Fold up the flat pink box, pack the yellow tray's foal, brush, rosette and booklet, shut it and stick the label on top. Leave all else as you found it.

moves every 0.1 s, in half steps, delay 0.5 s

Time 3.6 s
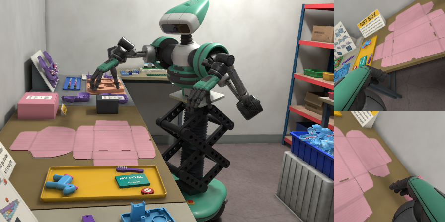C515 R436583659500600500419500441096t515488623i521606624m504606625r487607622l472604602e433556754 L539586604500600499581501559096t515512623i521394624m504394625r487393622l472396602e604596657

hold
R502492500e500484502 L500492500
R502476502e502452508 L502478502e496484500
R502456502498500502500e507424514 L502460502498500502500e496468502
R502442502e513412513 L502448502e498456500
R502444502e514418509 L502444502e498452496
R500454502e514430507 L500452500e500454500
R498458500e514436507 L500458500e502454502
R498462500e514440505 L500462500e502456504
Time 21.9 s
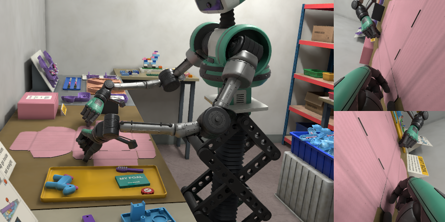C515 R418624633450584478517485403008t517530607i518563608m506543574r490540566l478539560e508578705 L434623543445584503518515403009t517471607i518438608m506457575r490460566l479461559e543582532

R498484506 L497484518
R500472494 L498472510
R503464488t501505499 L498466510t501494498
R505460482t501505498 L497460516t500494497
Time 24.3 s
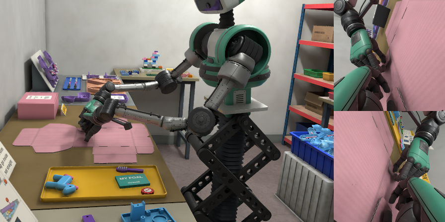C515 R421622612450584478517485403006t517532606i518563608m506543574r490540566l478539560e504579696 L425621586445584503517515403007t517469607i518438608m506457575r490460566l479461559e535586547

R561458565500498492500 L580460460502502492500
R579488572501498488500 L598486459502502490500
R585496572501498488500 L604496461501502488500
R587502572501496488500 L606502463503502488500
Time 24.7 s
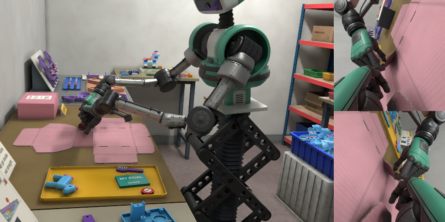C515 R421611613450584478517485403008t518530607i518563608m506543574r490540566l478539560e503576700 L425610584446584503517515403008t518470608i518438608m506457575r490460566l479461559e535584544

R587504572503496488500 L608502463503502488500
R587502572503498488500 L608502463503502486500e589496466
R587502572501498488500 L606504463501502486500
R587508572501498488500e564422577 L606508463501502488500
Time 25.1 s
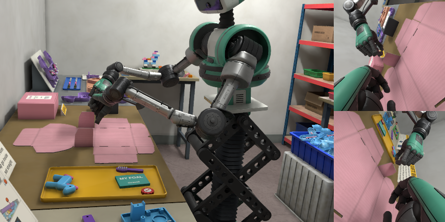C515 R432600626454586478517484403007t518531607i518563608m506543574r490540566l478539560e509573714 L440599576449586505517515403008t518470607i518438608m506457575r490460566l479461559e544585535

R581520566503498488500 L600518465501504488500
R558552545502498490500 L571550475502502490500
R529578525 L535578486
R508562510 L512562495
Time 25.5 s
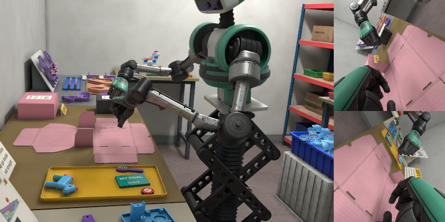C515 R450600641461590479518485403007t518531606i518563608m506543574r490540566l478539560e522567731 L462599568456590507518516403008t518469607i518438608m506457575r490460566l479461559e563585526

L502526498
R500504500502500500500
hold
R502498500
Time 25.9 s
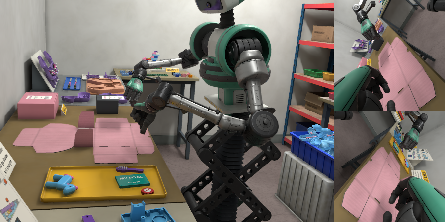C515 R466605654468592479518484403007t518531606i518563608m506543574r490540566l478539560e534553744 L482604561463592508517516403008t518469607i518438608m506457575r490460566l479461559e581582523

R500504500 L500506502
R502536500 L500534502
R504566500 L502564504
R504562500 L502562502e507514522
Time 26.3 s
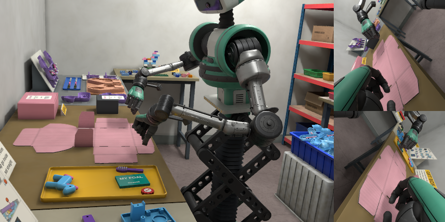C515 R467613655469593479518484403007t518531606i518563608m506543574r490540566l478539560e536556743 L483612561464593508517516403008t518469607i518438608m506457575r490460566l479461559e584582524

R502540498 L502540504
R504518490 L498518510
R505504484 L497504516
R503494486t500500501 L499490514
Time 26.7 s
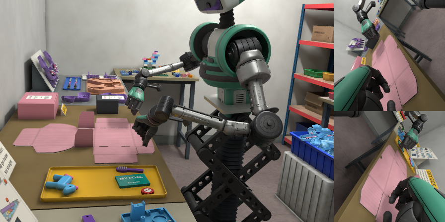C515 R468616655469593480518484403007t518531606i518563608m506543574r490540566l478539560e536557743 L483615561464593508517515403008t518469607i518438608m506457575r490460566l479461559e584583525

R502480492 L498478510t500499500
R502470492 L498470508
R504466490t500502499 L498466510t500496498
R503462484t500503498 L499462516t500496497
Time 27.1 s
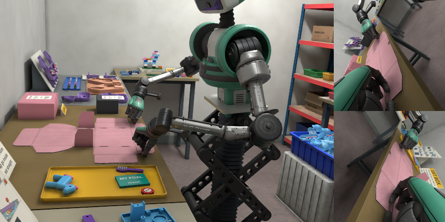C515 R468625654469593479518484403007t517531606i518562607m506543574r490540566l478539560e537562740 L484624562464593508517515403007t517469606i518438608m506457575r490460566l479461559e585585528

R505458478 L497458522t500495497
R507456470t501505497 L495456530
R508458462t501505497 L494460538t501495497
R510464451t501505497 L492466546
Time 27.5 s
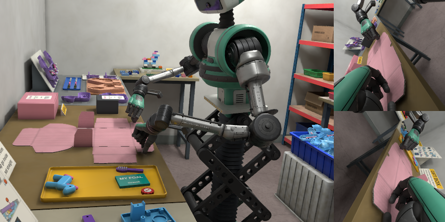C515 R468622653469593480518485403009t517529608i518563608m506543574r490540566l479539560e536561740 L483621563464593508518515403009t518471608i518438608m506457575r490460566l479461559e584585528

R509472445t502505498 L492472552t502496499
R511484441 L491482558
R511492437t502502501 L489492563e473520523
R513504435 L489502565t501500502e475522529
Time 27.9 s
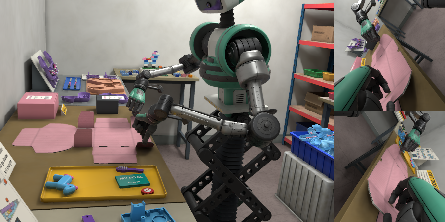C515 R469614649469593480518485403009t517529607i518563608m506543574r490540566l479539560e535559741 L483612567463593508517515403008t516470606i518438608m506457575r490460566l479461559e582584526

R511516437t501499503 L489512561t501502502e479520529
R511536443t501497504 L491530555t501502502e489518529
R510550451t500497502 L492550548t500503501e497516530
R506564466t499497501 L496564536t499502501e507514526
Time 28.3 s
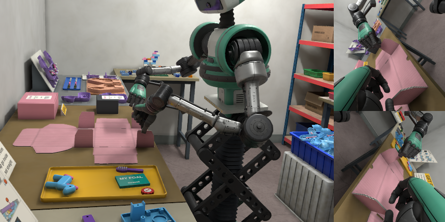C515 R470608641469593480518485403005t517533604i518563608m506543574r490540566l478539560e531564737 L481607576464593508517515403004t517466604i518438608m506457575r490460566l479461559e577586528

R505568478t499498500 L497568522e511510522
R504548490 L500548510
L500516502
R500478502 L500476500
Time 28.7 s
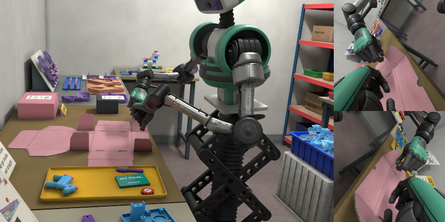C515 R473611626469593480518485403004t519534606i518563608m506543574r490540566l478539560e527574728 L479610590464593508517515403005t519467606i518438608m506457575r490460566l479461559e572590534

R500446504 L500446496
R498428508 L502428490
R497424516 L503426484
R497422522 L505424478
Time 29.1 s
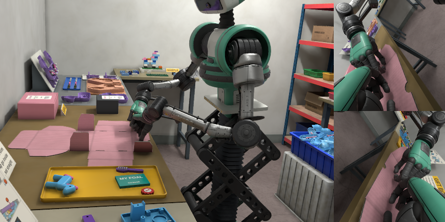C515 R474623621469593480518485403006t518531607i518563608m506543574r490540566l478539560e529579723 L478622595464593508517515403007t518468607i518438608m506457575r490460566l479461559e574592538

R495426524 L505428476e483490483
R497452516 L503454484e488496493
L500482494
hold
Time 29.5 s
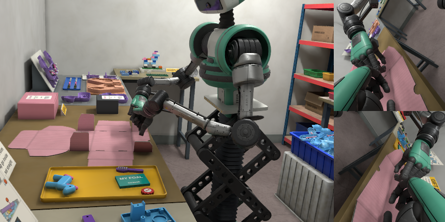C515 R474615622469593480518485403007t518531606i518563608m506543574r490540566l478539560e527577725 L478613594464593508517515403007t518468607i518438608m506457575r490460566l479461559e572591536

hold
R473500531502500492500t500497500i500503500 L488500461502502492500t500503500i500497500
R449500564501498484500t499492501i499508500 L474500421503504486500t499508501i499492500
R434498579503498482500t499488501i498513500 L465500404503504482500t499512500i498487500
